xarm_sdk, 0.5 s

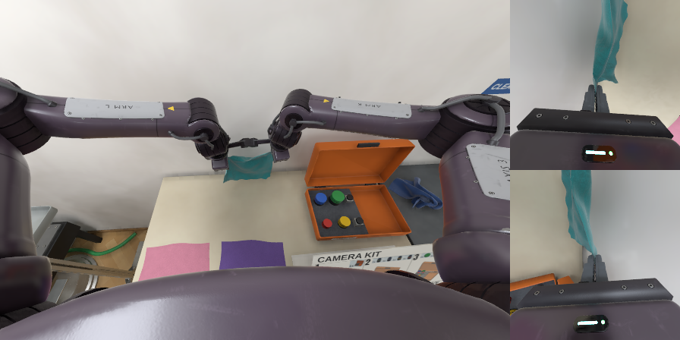R 568 -99 239, 48 1 -88, 87 15 48, 2. L 541 93 238, 47 1 -88, -88 -9 -47, 2. Base. Head -3 54. Camera 130 -4 735, 58 -3 -82, -5 -100 0
right.set_servo_cartesian([567.9, -99.4, 238.9, 151.5, 3.3, 97.7])
right.set_gripper_position(16)
left.set_servo_cartesian([540.6, 92.7, 238.1, -152.1, -1.8, -85.3])
left.set_gripper_position(17)
base.move(0.0, 0.0, 0.0)
head.move(-2.9, 54.4)

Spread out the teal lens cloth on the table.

right.set_servo_cartesian([574.7, -100.7, 247.9, 150.1, 0.2, 92.0])
left.set_servo_cartesian([571.8, 93.6, 248.0, -150.4, 1.4, -91.3])
left.set_gripper_position(6)
base.move(0.1, 0.0, 0.0)
head.move(-2.8, 54.4)
